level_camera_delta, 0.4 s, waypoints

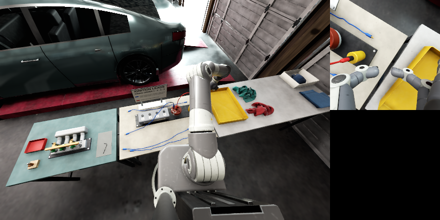R 366 801 691, -21 98 5, 75 13 65, 26, tips 0 -26 157, 30 125 157, 0 24 160, -30 125 157. Base. Camera 1686, 0 84 54, 100 0 0

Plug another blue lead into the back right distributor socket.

R456515541509456479499t500500500i500500500m500500500r500500500 B500500500
